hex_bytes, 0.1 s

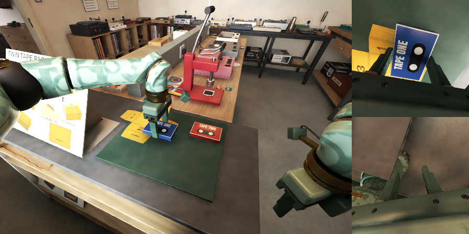R 242 347 131, -1 100 -1, 97 1 25, 45. L -55 369 400, 0 100 -1, -36 0 -93, 68. Base. Camera 424, 0 63 78, 100 0 0

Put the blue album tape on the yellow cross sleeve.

80080080080080080096370175180A8008008006F3800800800
